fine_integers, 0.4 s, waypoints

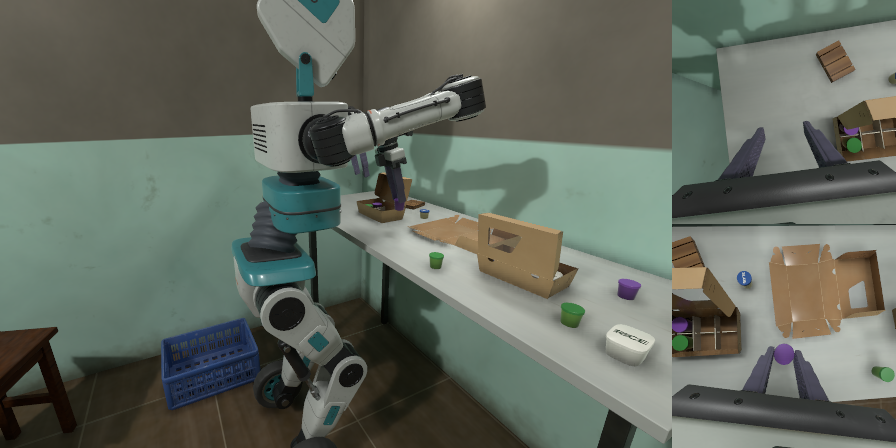R 371 -40 125, 26 -4 -97, -15 -99 0, 36. L 455 377 139, 25 2 -97, 5 -100 0, 70. Base. Camera -257 -946 390, 38 87 -31, 91 -41 -1
37062,-4043,12541,30829,-2266,4101,3587,45539,37733,13889,-31062,-839,-3946,6992,0,0,0

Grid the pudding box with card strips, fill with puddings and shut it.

39467,5562,11905,30152,-5656,3939,3336,45542,37729,13894,-31079,-834,-3953,6992,-4,-1,1
